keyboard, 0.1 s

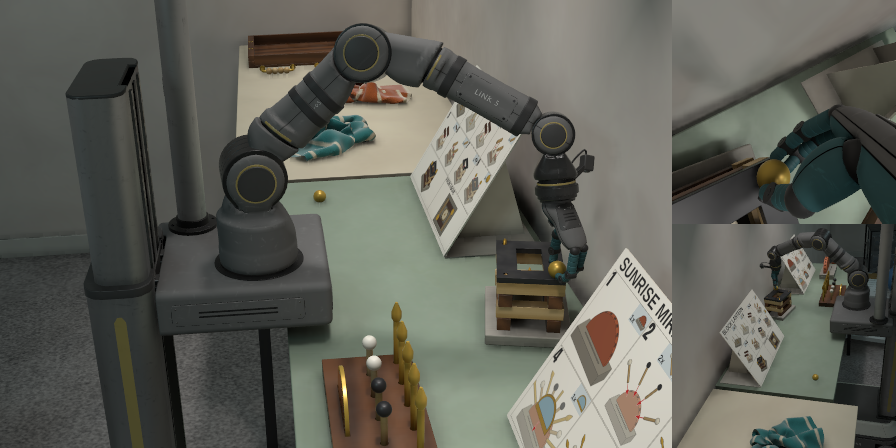R 335 699 1335, -13 93 33, 30 36 -88, 20, tips 11 23 104, 18 55 105, 3 56 104. Base. Camera 836, -1 42 91, 100 3 0

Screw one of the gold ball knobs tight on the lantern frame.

> x15
